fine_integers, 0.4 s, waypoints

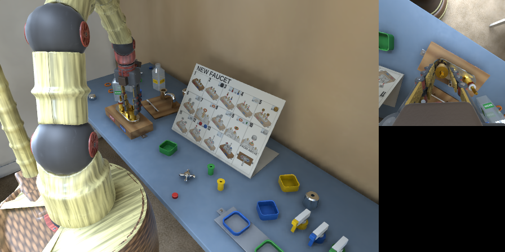R 433 447 105, 0 0 -100, -49 87 0, 39. Base. Camera -94 -550 809, 52 62 -59, 76 -65 0
43334,44744,10527,8034,-30350,14,3851,0,0,0

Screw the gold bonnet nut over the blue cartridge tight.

43375,44782,10515,8059,-30329,32,67,4,-4,-1
